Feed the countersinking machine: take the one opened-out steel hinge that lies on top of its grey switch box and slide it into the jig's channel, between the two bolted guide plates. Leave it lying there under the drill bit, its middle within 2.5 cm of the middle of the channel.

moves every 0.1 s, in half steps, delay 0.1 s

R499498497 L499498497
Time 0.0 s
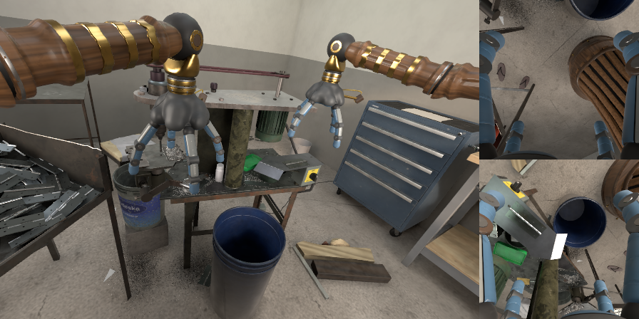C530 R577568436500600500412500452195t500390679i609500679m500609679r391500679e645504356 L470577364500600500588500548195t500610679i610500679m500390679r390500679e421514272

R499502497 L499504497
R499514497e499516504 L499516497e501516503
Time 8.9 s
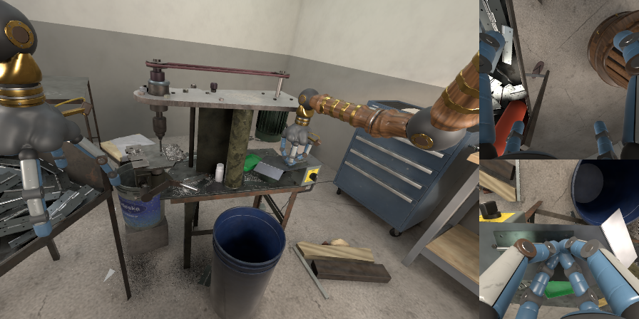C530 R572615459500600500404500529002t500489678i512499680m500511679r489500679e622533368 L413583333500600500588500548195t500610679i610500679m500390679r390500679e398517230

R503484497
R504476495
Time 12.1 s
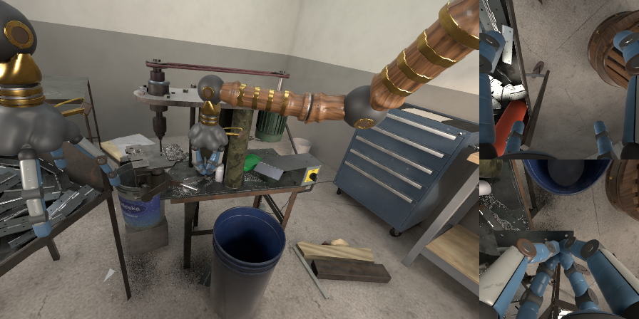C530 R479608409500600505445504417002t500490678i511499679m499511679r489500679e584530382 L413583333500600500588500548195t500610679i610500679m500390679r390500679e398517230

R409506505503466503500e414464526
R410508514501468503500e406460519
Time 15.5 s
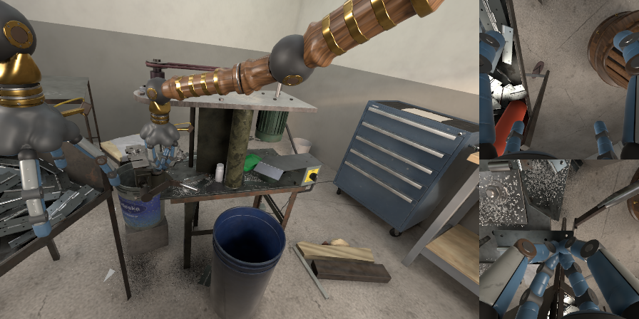C530 R437618423496600506473505404002t500490678i511499679m499511679r489500679e531509383 L413583333500600500588500548195t500610679i610500679m500390679r390500679e398517229

R503504499
R503504499
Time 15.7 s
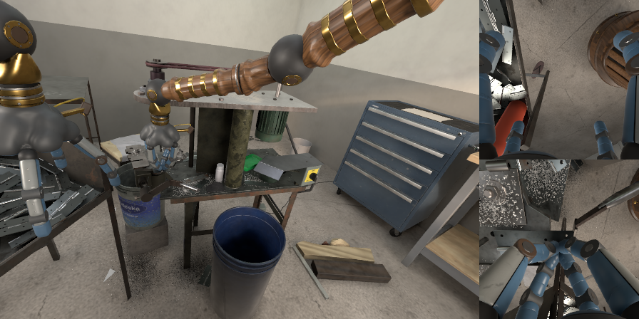C530 R437619423496600506473505404002t500490678i511499679m499511679r489500679e530509382 L413583333500600500588500548195t500610679i610500679m500390679r390500679e398517229

R504506499
R503496499
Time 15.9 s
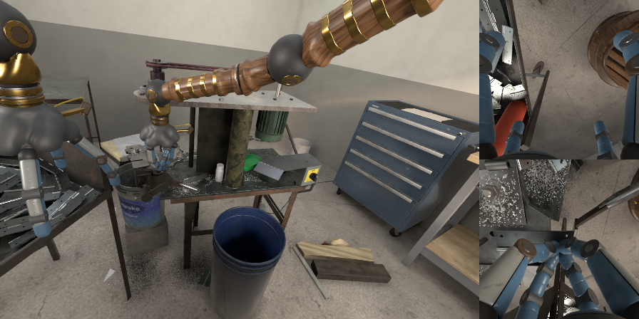C530 R437619423496600506473505404002t500490678i511499679m499511679r489501679e530509382 L413583333500600500588500548195t500610679i610500679m500390679r390500679e398517229

R504496499
R504498499
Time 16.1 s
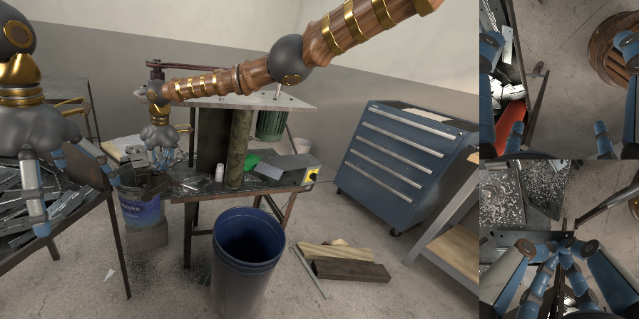C530 R437619423496600506473505404002t500490678i511499679m499511679r489501679e530509382 L413583333500600500588500548195t500610679i610500679m500390679r390500679e398517230

hold
hold
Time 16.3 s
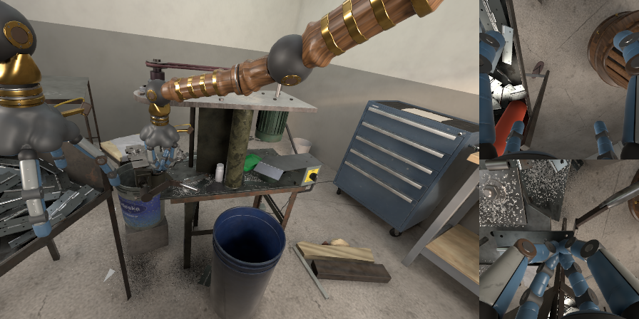C530 R437619423496600506473505404002t500490678i511499679m499511679r489501679e530509382 L412583333500600500588500548195t500610679i610500679m500390679r390500679e398517230

hold
hold
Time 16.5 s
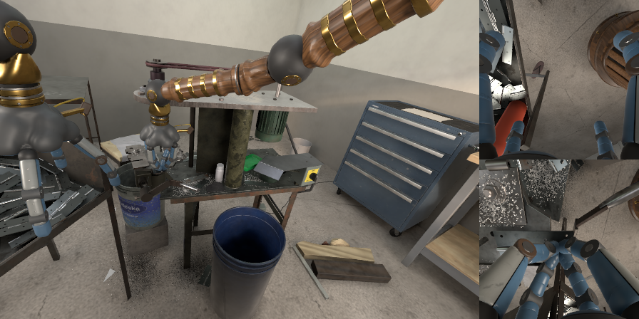C530 R437619423496600506473505404002t500490678i511499679m499511679r489501679e530510382 L413583333500600500588500548195t500610679i610500679m500390679r390500679e398517229

Rt500510495i484501490m501484490r516499490
Rt500502497i493501494m501494494r507499494
Rt500495500i503501499m501504499r497499499
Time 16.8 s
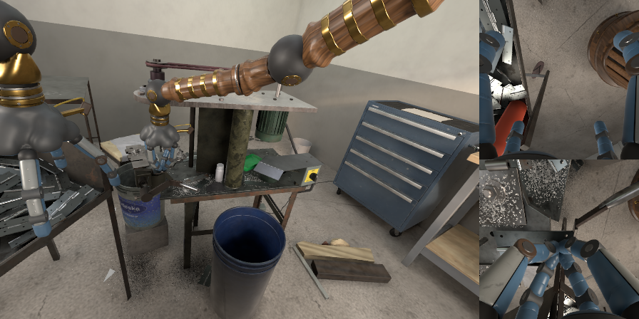C530 R437619423496600506473505404002t500490678i511499679m499511679r489501679e530510382 L413583333500600500588500548195t500610679i610500679m500390679r390500679e398517229

R504498499500500500500t500493501i506501500m501506500r494500500
Ri507501501m501506501
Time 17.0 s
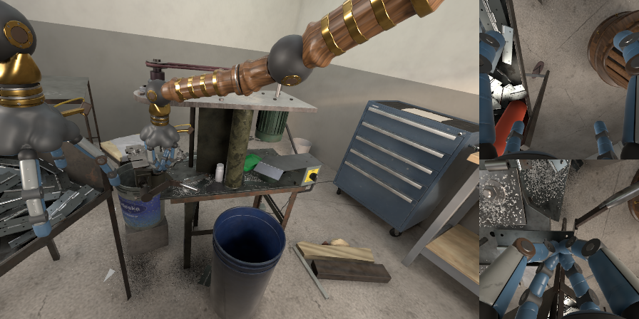C530 R437619423496600506473505404004t500488678i512499678m499512678r488500678e530510382 L413583333500600500588500548195t500610679i610500679m500390679r390500679e398517229

Ri507500501
Rt500499500m500504501r498500500
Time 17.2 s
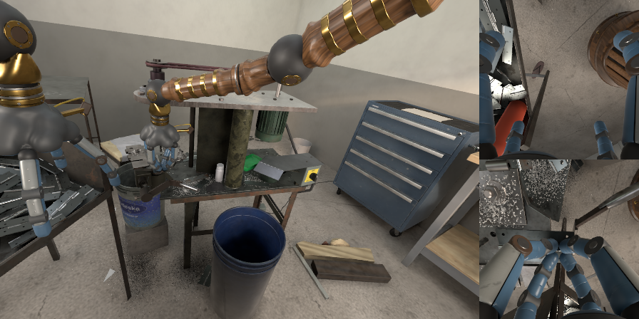C530 R437619423496600506473505404012t500484679i515500678m500515678r484500679e530509382 L413583333500600500588500548195t500610679i610500679m500390679r390500679e398517229

Ri504500501
R503498497
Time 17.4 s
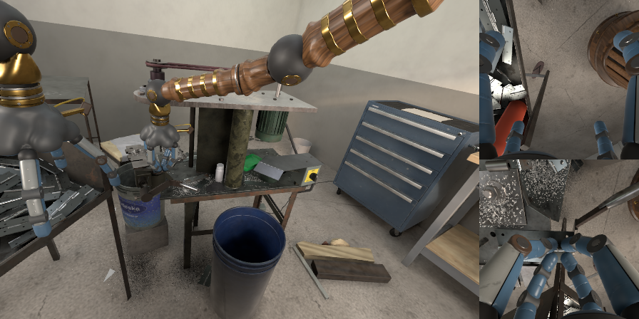C530 R437619423496600506473505404015t500483679i518500678m500517679r483500679e530509382 L413583333500600500588500548195t500610679i610500679m500390679r390500679e398517229

R503496497
R505492498502500501500i501500501
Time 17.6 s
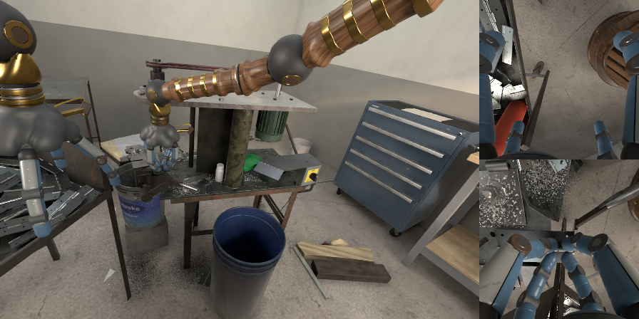C530 R437619423496600506473505404016t500483679i520500679m500518679r482500679e530509382 L413583333500600500588500548195t500610679i610500679m500390679r390500679e398517229

R507488494504500501500
R510488484509500505500i499500500
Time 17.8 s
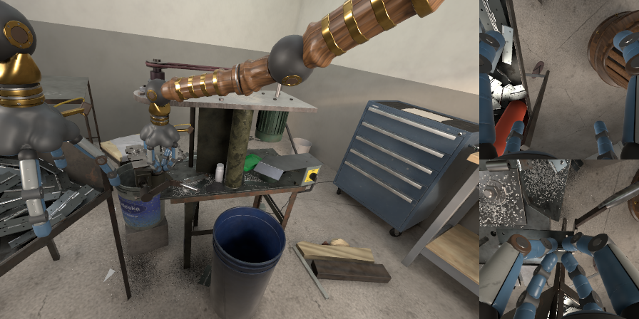C530 R437618423496600507473506404016t500483679i520500679m500519679r482500679e531510383 L413583333500600500588500548195t500610679i610500679m500390679r390500679e398517229

R516490474516500508500i497500499m500499500
R522494470519500511500
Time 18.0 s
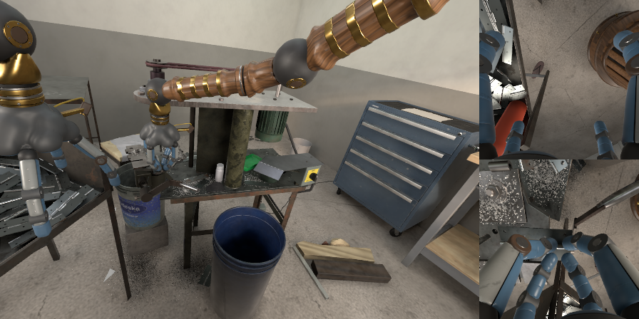C530 R437617421494599510473508404017t500483679i521500680m500519679r482500679e536512384 L412583333500600500588500548195t500610679i610500679m500390679r390500679e398517229

R521498467519500511500
R517500472517500511500
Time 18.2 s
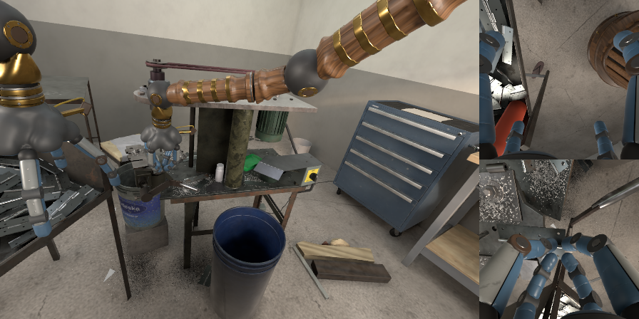C530 R439616418490598518472514405016t500483679i519500679m500518679r482500679e544516385 L413583333500600500588500548195t500610679i610500679m500390679r390500679e398517229

R512504479514500507500
R507504488509500505500
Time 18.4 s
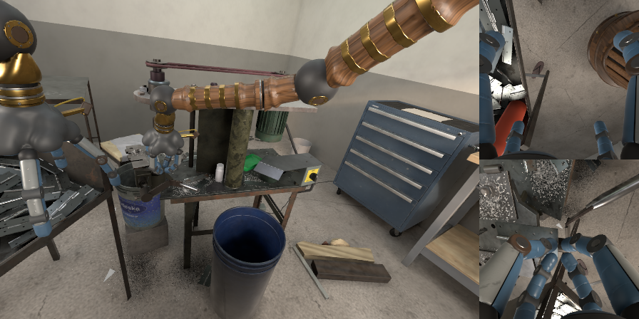C530 R441616415486596524471520406016t500483679i518500679m500518679r482500679e550520384 L413583333500600500588500548195t500610679i610500679m500390679r390500679e398517229

R504500495
hold
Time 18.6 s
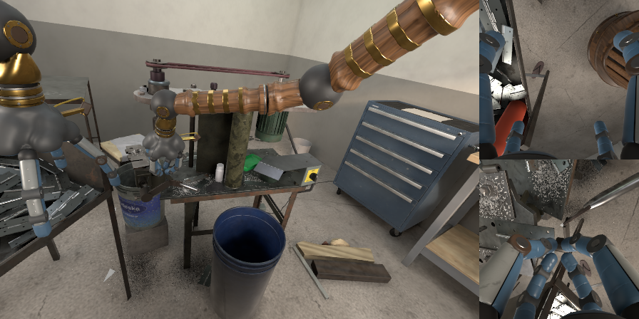C530 R441617414484595528471523407016t500483679i518500679m500518679r482500679e553522384 L413583333500600500588500548195t500610679i610500679m500390679r390500679e398517229

hold
Rt500501500m500499500
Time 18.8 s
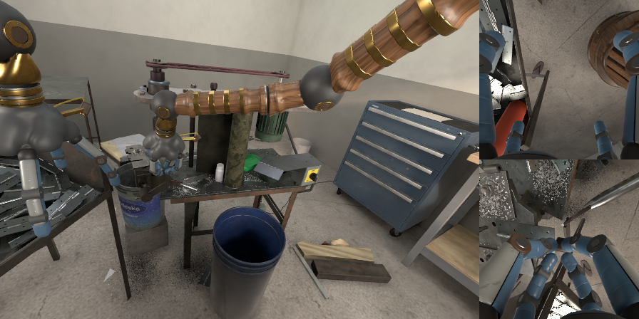C530 R442617414484595528471523407016t500483679i518500679m500518679r482500679e553522384 L413583333500600500588500548195t500610679i610500679m500390679r390500679e398517229

R503500499502500501500t500505500i495500500m500495500r505500500
R503502499
R503502499502500501500t500505500i495500500m500494500r505500500
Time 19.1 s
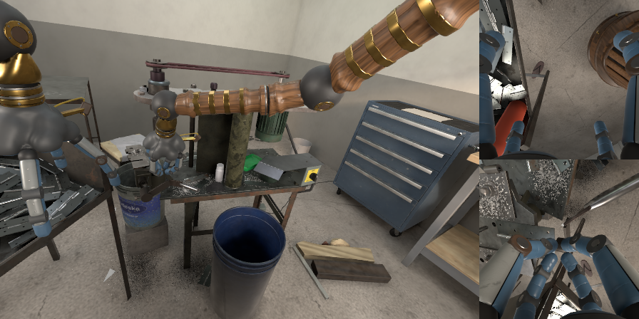C530 R442617414484595529471523407013t500484679i517500679m500517679r483500679e553522383 L413583333500600500588500548195t500610679i610500679m500390679r390500679e398517230

R502502501504500501500t500505500i494500500m500494500r506500500
Rt500505500i495500500m500494500r505500500
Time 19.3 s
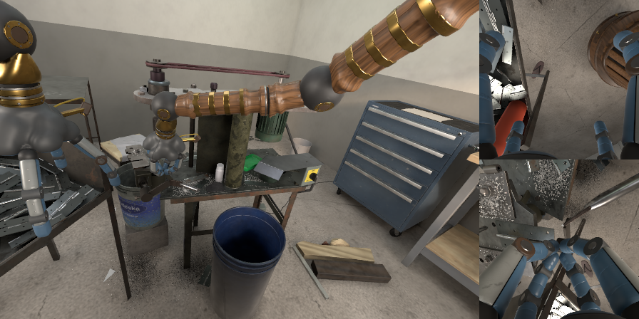C530 R442618414484594529471524407007t500487679i514500679m500514679r486500679e553522383 L413583333500600500588500548195t500610679i610500679m500390679r390500679e398517230

R502498501t500506499i494500499m500493499r507500499
R499498504t500504498i495500497m500494497r505500497
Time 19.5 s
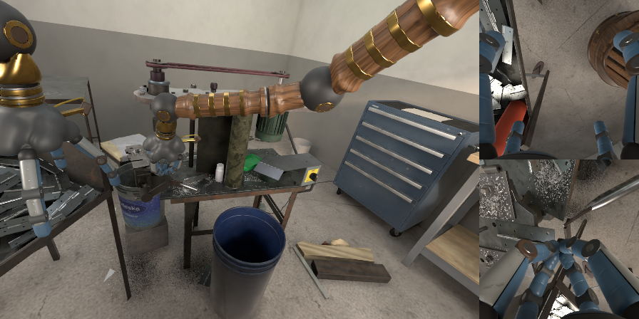C530 R442618414484594530471525408004t500489680i513500680m500512681r487500680e553523383 L413583333500600500588500548195t500610679i610500679m500390679r390500679e398517230

R497498509t500507497i491500496m500491495r509500496
R494498517502500501500m500491495
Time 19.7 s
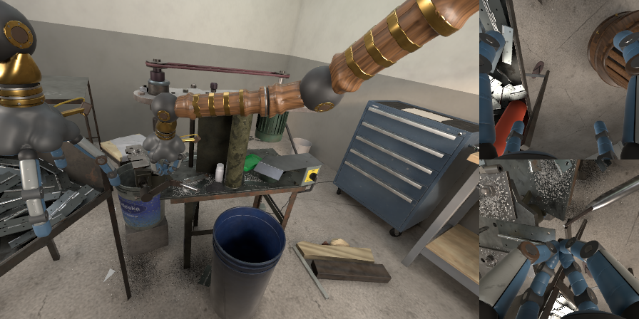C530 R441618415484594530471525408002t500490680i512500681m500511681r488500681e553523383 L413583333500600500588500548195t500610679i610500679m500390679r390500679e398517230

R489498524504500501500i491500496r509500496
R485498531503500503500
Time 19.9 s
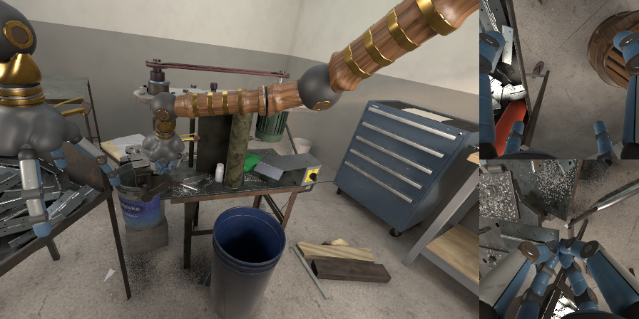C530 R440618417484594531471525408001t500490680i512500681m500511681r488500681e552522383 L413583333500600500588500548195t500610679i610500679m500390679r390500679e398517230

R483496534503500503500m500490495
R484496537505500504500i493499496m499492496
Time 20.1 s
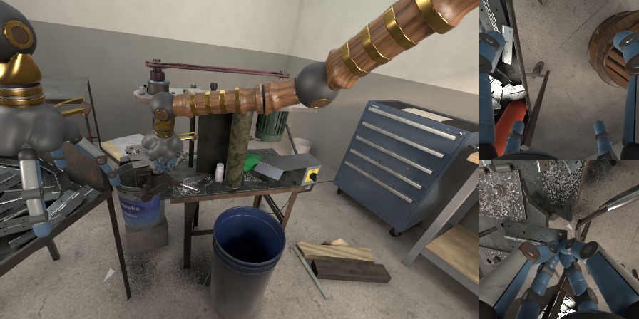C530 R438618420483593532470526408000t500490680i511501680m501510680r489501681e549521383 L413583333500600500588500548195t500610679i610500679m500390679r390500679e398517230

R483500536505500504500i493498496m498493496
R483500536506500502500r508500496
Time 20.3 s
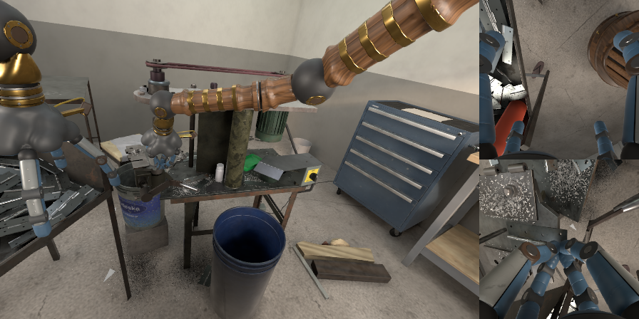C530 R436618424482593533470527408000t500490680i511501680m501510680r489501681e547519384 L413583333500600500588500548195t500610679i610500679m500390679r390500679e398517230

R483498534t500505496i494498496m497494496
R486498533503500503500i495497496e466480500
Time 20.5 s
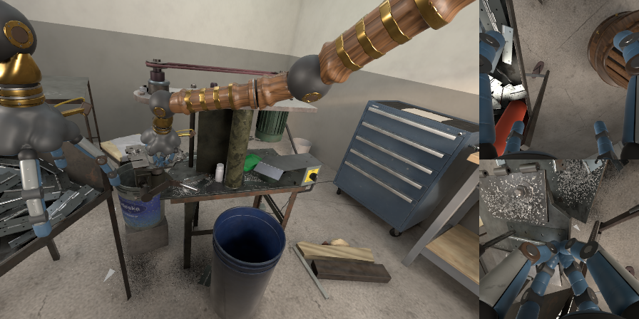C530 R434618429481592535470528409000t500490681i511501680m501510680r488501681e543517383 L413583333500600500588500548195t500610679i610500679m500390679r390500679e398517230

R488500527505500504500m496495496
R491498518t500505497r507501496
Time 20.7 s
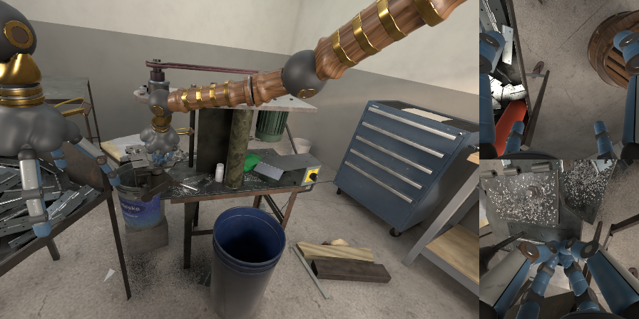C530 R432618432481592535470529409000t500490680i511501680m501510680r489501681e540515384 L412583333500600500588500548195t500610679i610500679m500390679r390500679e398517230

R497496509i496496497
Rm495496497
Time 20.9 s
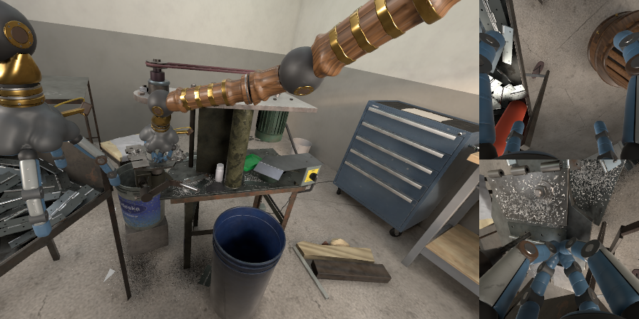C530 R430618435480591537469530410000t500490680i511500679m501510679r489501681e538514383 L413583333500600500588500548195t500610679i610500679m500390679r390500679e398517230

Ri496496497r507500496
Rm495496497
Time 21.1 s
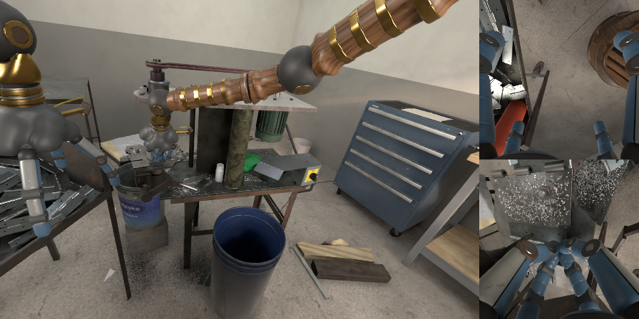C530 R430618436480591537469530410001t500490680i512500679m500510679r488501681e538514383 L413583333500600500588500548195t500610679i610500679m500390679r390500679e398517229

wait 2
Rm497496498r507499496
R507494492t500499499i501497499m497501499r502499497
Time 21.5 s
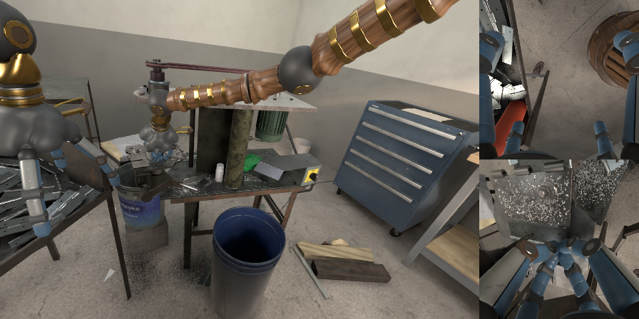C530 R430618435480591537469530410001t500490680i513499679m500511678r488501681e538514383 L413583333500600500588500548195t500610679i610500679m500390679r390500679e398517229

R514486480t500477503i522497503m497523503r480499501
R521476465t500455503i547497503m497541503r461500502
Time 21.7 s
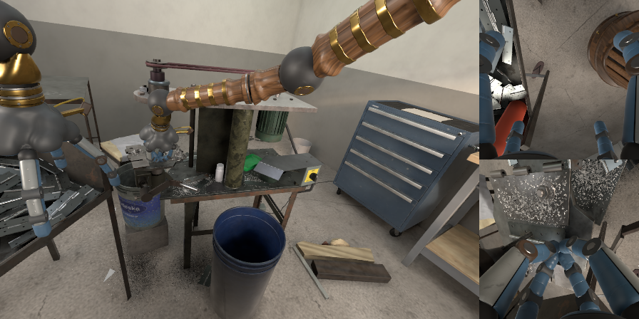C530 R431617434480591537469530410004t500488680i514499679m499511678r487500680e539514384 L412583333500600500588500548195t500610679i610500679m500390679r390500679e398517229

R530466452t500453500i546500500m499548501r452500500
R533460444t500472497i532501498m501535498r467500498
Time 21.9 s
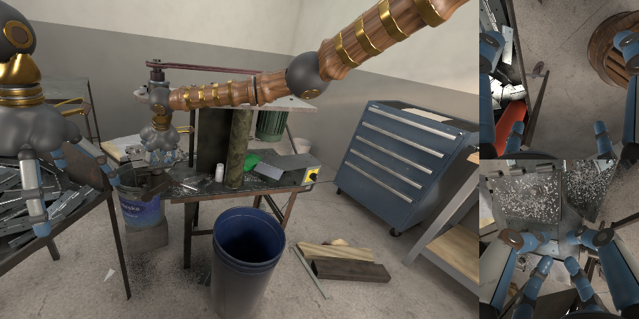C530 R433614430480591537469530410059t500458683i541496682m497537681r464500682e544516385 L413583333500600500588500548195t500610679i610500679m500390679r390500679e398517229

R534458442t500489496i514502497m501518497r483500497e545512510
R533458446t500498498i504501499m502506499
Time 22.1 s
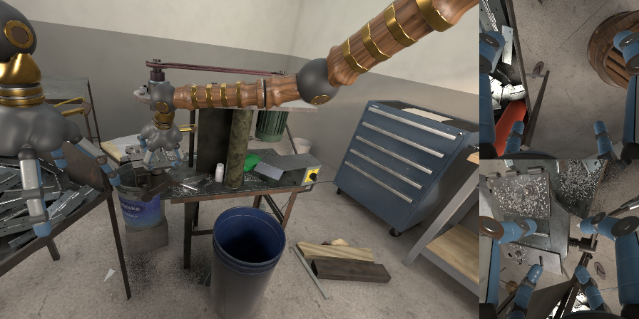C530 R437609423479590537469530410099t500440680i560497680m497559679r442500680e551519386 L413583333500600500588500548195t500610679i610500679m500390679r390500679e398517229

R530458447i500501500
R525466456i499501500m501500500
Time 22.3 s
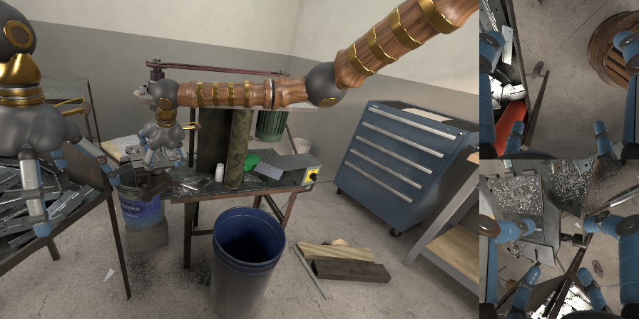C530 R440605417479590537469530410103t500439679i562498679m498562679r440500679e556520387 L413583333500600500588500548195t500610679i610500679m500390679r390500679e398517229

R517476470m501499500
R511486483
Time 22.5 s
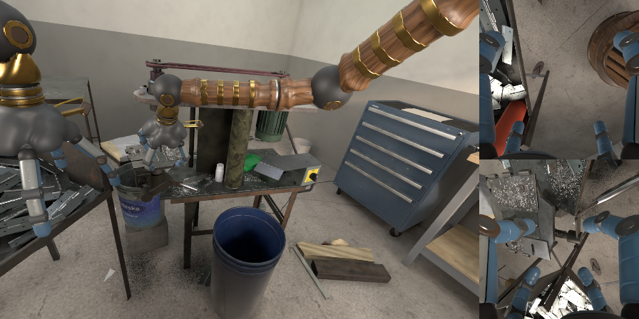C530 R442601413479590537469530410103t500440679i561499679m499562679r439500679e560522387 L413583333500600500588500548195t500610679i610500679m500390679r390500679e398517229

Rr501500500
Ri499501500m500499500
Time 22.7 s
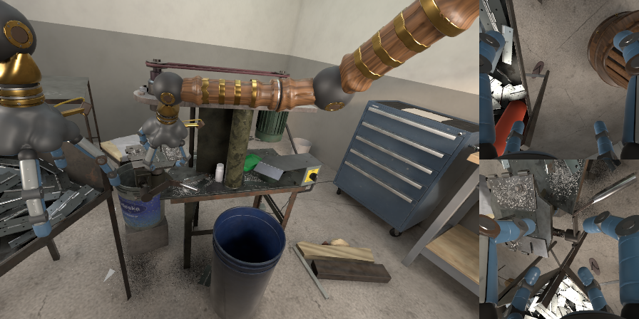C530 R443600411479591537469530410102t500440679i561499679m499561679r439500679e561522387 L413583333500600500588500548195t500610679i610500679m500390679r390500679e398517230

Rt500501500
hold
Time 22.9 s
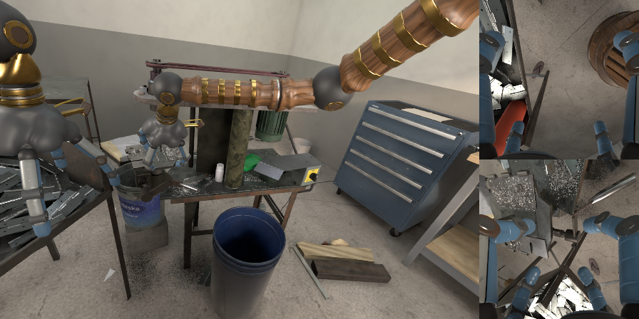C530 R443600411480591537469530410102t500440679i561499679m500561679r440500679e561522387 L413583333500600500588500548195t500610679i610500679m500390679r390500679e398517230

R504498499i499500500
hold
hold
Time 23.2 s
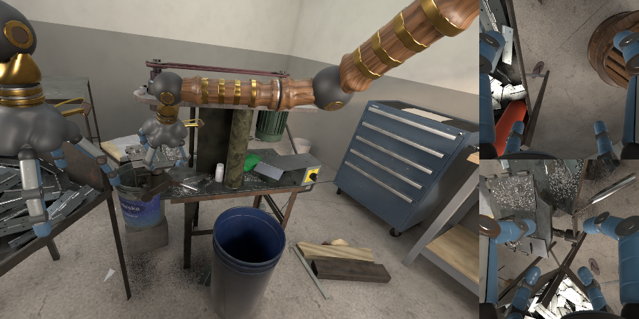C530 R443600411480591537469530410101t500440679i561500679m500561679r440500679e561522387 L413583333500600500588500548195t500610679i610500679m500390679r390500679e398517230

hold
hold
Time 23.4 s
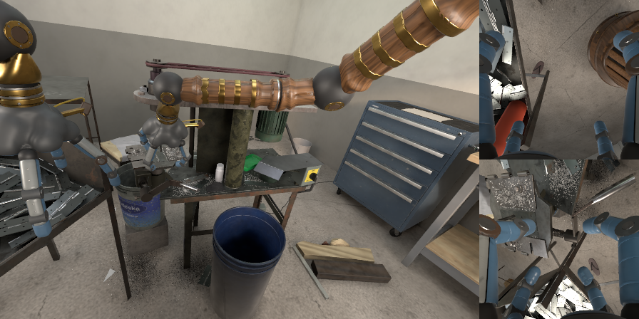C530 R443600411480591537469530410101t500440679i560500679m500561679r440500679e561522387 L413583333500600500588500548195t500610679i610500679m500390679r390500679e398517229

hold
hold
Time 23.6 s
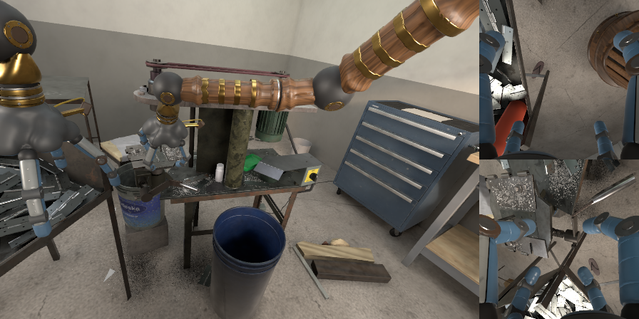C530 R443600411480591537469530410101t500440679i560500679m500561679r440500679e561522387 L413583333500600500588500548195t500610679i610500679m500390679r390500679e398517229

hold
hold
